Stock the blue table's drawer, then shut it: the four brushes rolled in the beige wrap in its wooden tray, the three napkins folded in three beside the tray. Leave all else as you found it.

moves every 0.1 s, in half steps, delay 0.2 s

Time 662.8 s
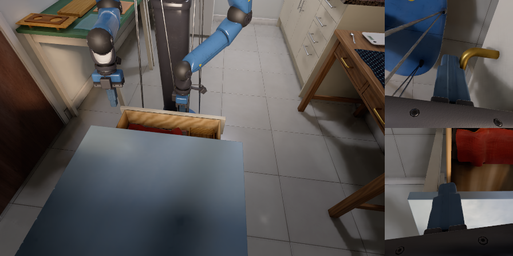C550 R432634395499598479600502507000e418581485 L496673419499600491489490401000e551579470

L496502466486500502500
L496502466486500502500
L496502466486500502500
L496502466486500502500
L496504466486500502500
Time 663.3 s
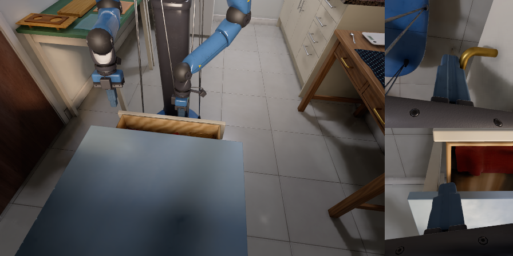C550 R432634395499598479600502507000e418581485 L495673411497598479490479403000e550579469

L496504464484498502500
L496502462482498502500
L496502462482500502500
L498502462484500502500
L496502462484500502500
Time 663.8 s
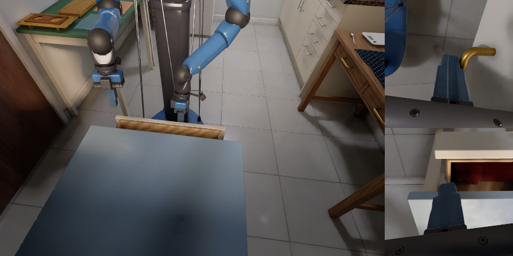C550 R432634395499598479600502507000e418581485 L494674403496594466490465407000e549580468

L496502464482500500500
L496500464482498500500
L496500464484498502500
L496500464484500502500
L496500466482500502500
